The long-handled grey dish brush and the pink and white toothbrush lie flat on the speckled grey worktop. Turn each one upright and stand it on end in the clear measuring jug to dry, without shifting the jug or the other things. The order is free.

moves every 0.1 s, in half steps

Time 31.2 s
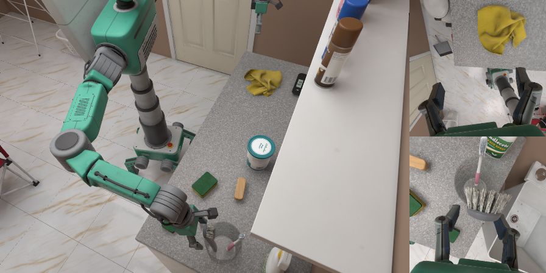C555 R492705308533594490484495401066e400658357 L561689551500600500485500401116e485601572

R456438513
R443432518
R432430519
R427434522501500502540
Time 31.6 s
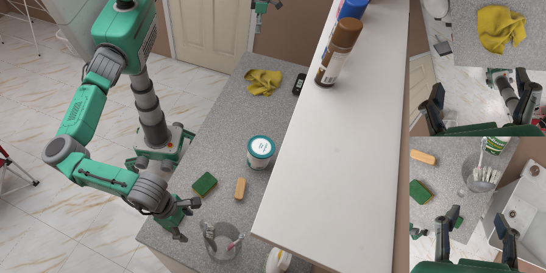C555 R480692311533594490484495401066e392664357 L561689551500600500485500401116e485601572

R427440522501500502540
R431444520501500502540
R440450517501500502540
R454458513501498502540
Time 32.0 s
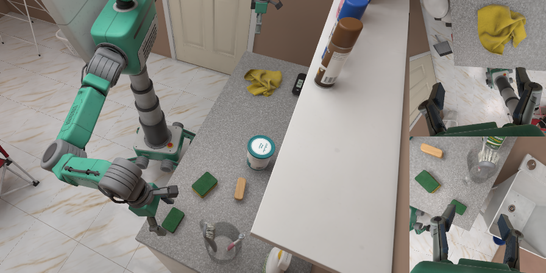C555 R467681314533594490484495401091e386672358 L561689551500600500485500401116e485601572

R474474510501498502537
R490488506
R497496503500500500500
hold
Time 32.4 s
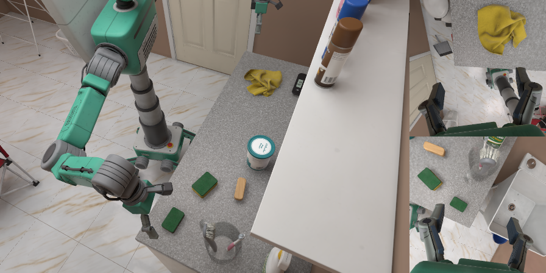C555 R465680315533594490485495401113e385673358 L561689551500600500485500401116e485601572

hold
hold
hold
hold
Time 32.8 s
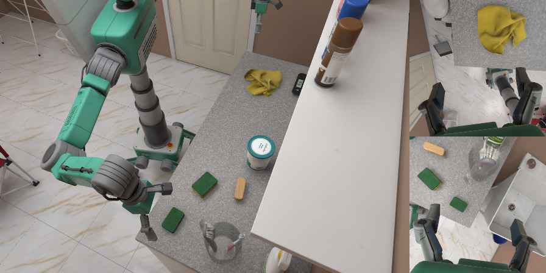C555 R465680315533594490485495401116e385673358 L561689551500600500485500401116e485601572

hold
hold
hold
hold
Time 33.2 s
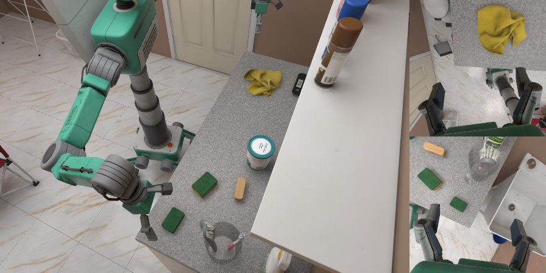C555 R465680315533594490485495401116e385673358 L561689551500600500485500401116e485601572

hold
hold
hold
hold
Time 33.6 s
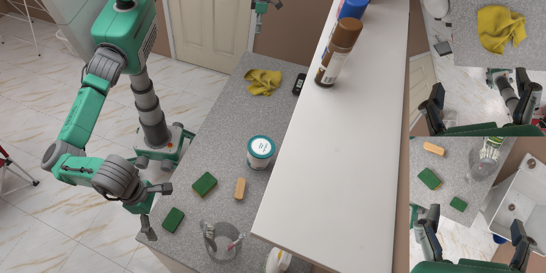C555 R465680315533594490485495401116e385673358 L561689551500600500485500401116e485601572

hold
hold
hold
hold
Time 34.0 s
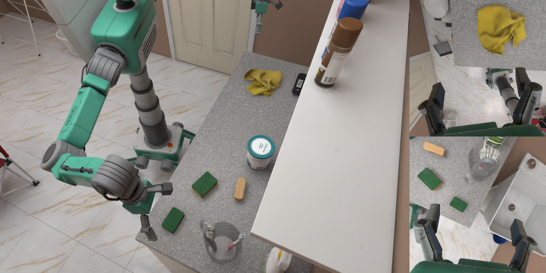C555 R465680315533594490485495401116e385673358 L561689551500600500485500401116e485601572

done
